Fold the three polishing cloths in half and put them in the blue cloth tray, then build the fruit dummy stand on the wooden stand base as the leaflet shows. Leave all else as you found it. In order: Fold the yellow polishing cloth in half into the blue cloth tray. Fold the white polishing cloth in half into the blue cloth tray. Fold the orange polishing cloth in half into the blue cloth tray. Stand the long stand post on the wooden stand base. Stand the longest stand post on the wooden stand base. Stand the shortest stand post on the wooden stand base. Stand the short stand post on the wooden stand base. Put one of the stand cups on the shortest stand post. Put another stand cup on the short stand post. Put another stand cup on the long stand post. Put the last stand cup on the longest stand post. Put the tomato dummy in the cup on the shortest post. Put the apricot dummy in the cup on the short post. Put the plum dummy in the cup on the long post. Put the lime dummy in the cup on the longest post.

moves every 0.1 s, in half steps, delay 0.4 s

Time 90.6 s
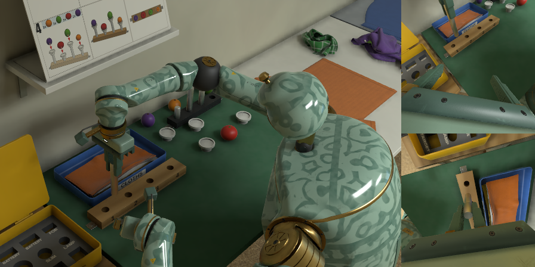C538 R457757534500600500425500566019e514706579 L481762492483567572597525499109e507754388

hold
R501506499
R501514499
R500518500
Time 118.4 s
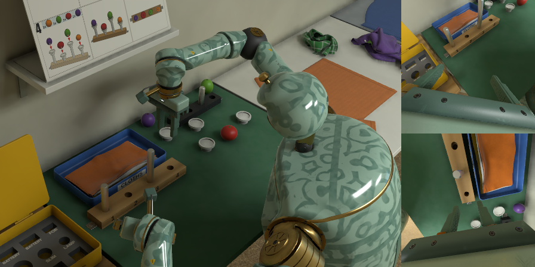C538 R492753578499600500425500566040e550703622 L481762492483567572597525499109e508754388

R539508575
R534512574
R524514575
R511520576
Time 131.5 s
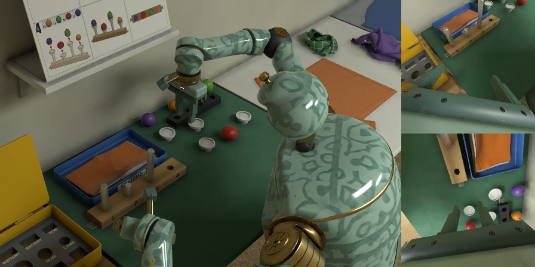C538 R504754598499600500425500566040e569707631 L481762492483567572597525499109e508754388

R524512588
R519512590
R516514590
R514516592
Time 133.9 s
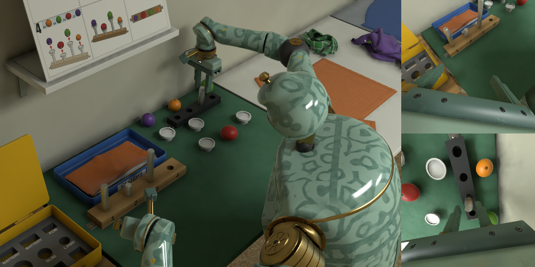C538 R517773665500600500425500566034e583716634 L481762492483567572597525499109e508754388

hold
hold
R501500499500500500489
hold
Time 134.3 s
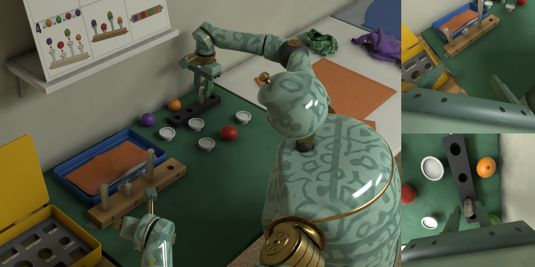C538 R517777665500600500425500566034e583718634 L481762492483567572597525499109e508754388

hold
R501498501
hold
hold
R501498499500500500477
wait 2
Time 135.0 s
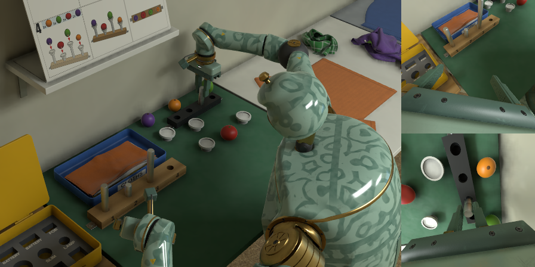C538 R517777665500600500425500566023e583718634 L481762492483567572597525499109e508754388

hold
R500494500
R500486500
R500478500
R501472499
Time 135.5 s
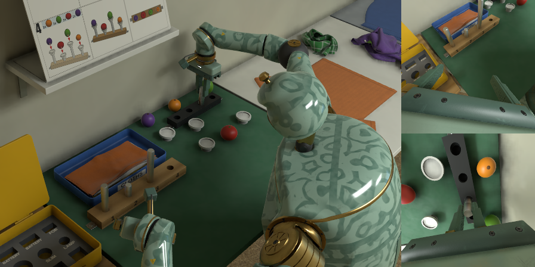C538 R517777665500600500425500566019e583718634 L481762492483567572597525499109e508754388

R501466499
R500464497
R503464482
R505468463
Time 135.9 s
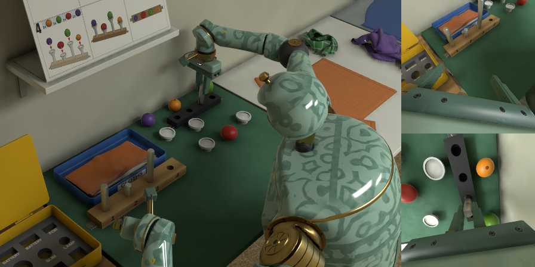C538 R517774665500600500425500566019e583717634 L481762492483567572597525499109e508754388

R503472446
R501476435
R499482426
R498486419
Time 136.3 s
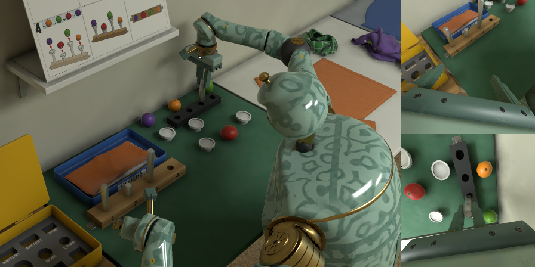C538 R517767663500600500425500566019e584716634 L481762492483567572597525499109e508754388

R497490415
R494494412
R494496412
R494496412
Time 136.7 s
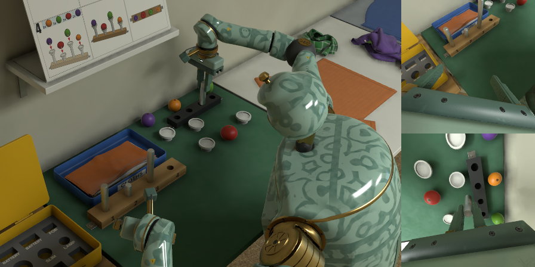C538 R517762649500600501425499566019e588716634 L481762492483567572597525499109e508754388

R492494413e484488500
R490494413e479484497
R484498415e466482495
R477502416e458480492
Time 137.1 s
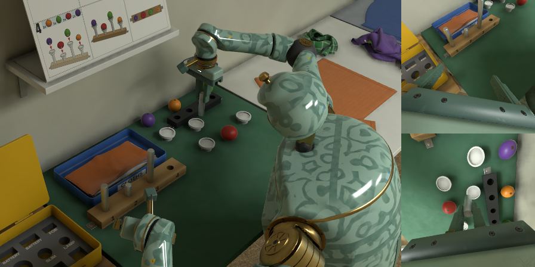C538 R516761631500600501425499566019e588716634 L481762492483567572597525499109e508754388

R471502419
R467502420
R462504421
R461506423
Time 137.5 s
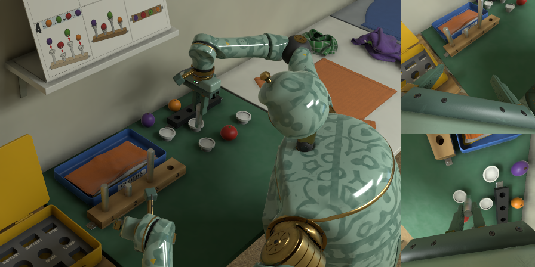C538 R513761613500600501425500566019e584713634 L481762492483567572597525499109e508754388

R458508422
R458510425
R460514434
R464518444
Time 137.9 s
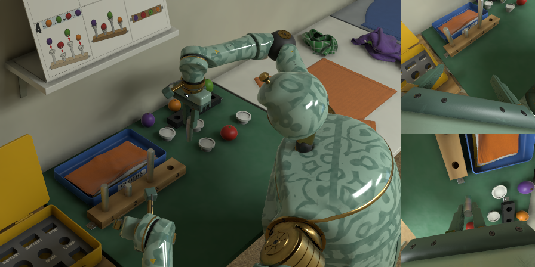C538 R506762596501600501425500566019e571709631 L481762492483567572597525499109e508754388

R471522459
R480524472
R491516487
hold
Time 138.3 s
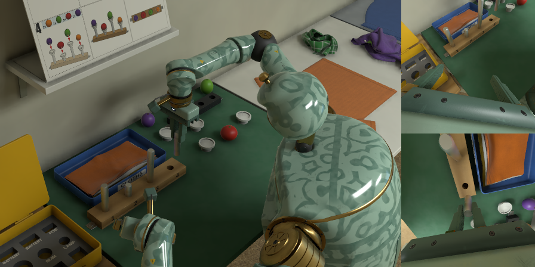C538 R498764582501600500425500566019e556707626 L481762492483567572597525499109e508754388

hold
hold
R500506500
R501512501
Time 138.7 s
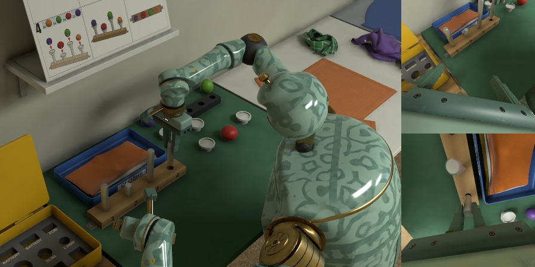C538 R494768577500600500425500566019e549709623 L481762492483567572597525499109e508754388

R503514500
R503512500
R503512500
R500512500
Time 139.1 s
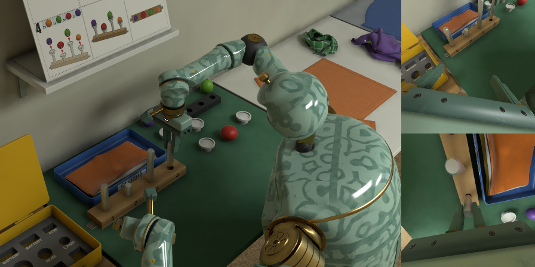C538 R494769577500600500425500566019e549709623 L481762492483567572597525499109e508754388

R500514500
R501514499
R501514499
R501514499
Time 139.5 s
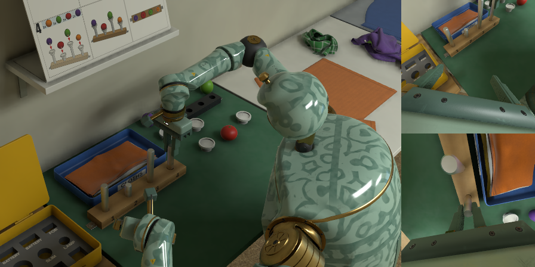C538 R494772577500600500425500566019e549711624 L481762492483567572597525499109e508754388

R501516499
R501516499e500500500
R501514499
R501516499
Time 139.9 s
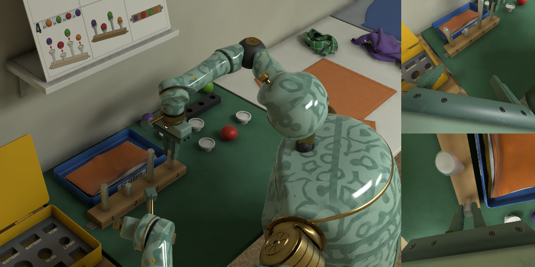C538 R494775577500600500425500566019e549712624 L481762492483567572597525499109e508754388

hold
hold
hold
R501508501500500500513
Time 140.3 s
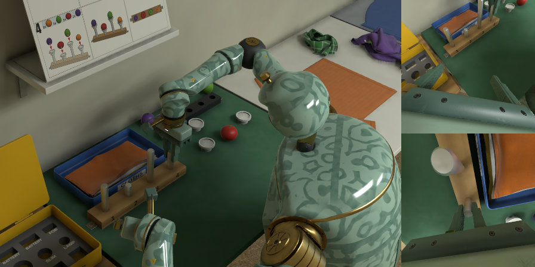C538 R494777577500600500425499566019e549712623 L481762492483567572597525499109e508754388

R501498501500500500521
R500488500
R501480499499500501505
R501472499
R500460500500500500505
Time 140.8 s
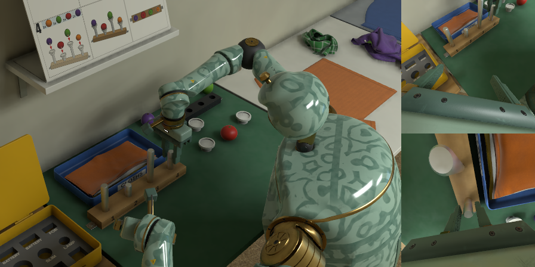C538 R494778577500600501425499566040e549713623 L481762492483567572597525499109e508754388

R500452500
R501454499
R501472499
hold
